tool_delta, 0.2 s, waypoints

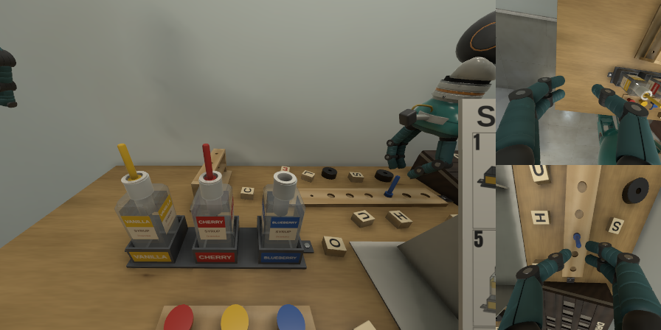R 361 192 324, -2 100 8, -17 -8 98, 20, tips 0 -19 145, 12 18 147, -12 18 147. L -367 29 242, 0 100 0, 100 0 8, 40, tips 0 29 145, 12 -28 147, -12 -28 146. Base. Head 0 30. Camera 288, 0 50 87, 100 0 0

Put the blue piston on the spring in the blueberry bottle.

R500500503500500500501t500500500i500500500m500500500 L500500500500500500501t500500500i500500500m500499500 E499500
